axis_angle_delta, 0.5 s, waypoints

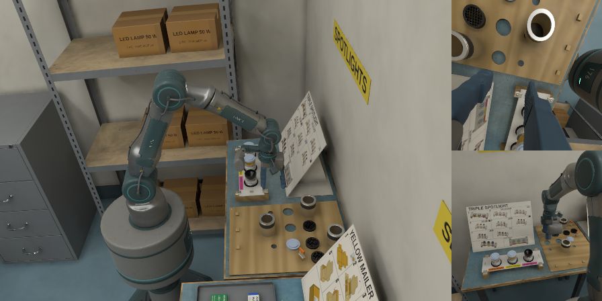R 500 6 131, -10 2 -99, -99 10 10, 60. Base. Camera 389 -1159 1183, -2 80 -60, 99 -5 -10

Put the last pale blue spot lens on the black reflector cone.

position: 4.0 -16.5 -0.6; rotation: 0.00 -0.01 1.00 33.7
base: 0.0 0.0 0.0
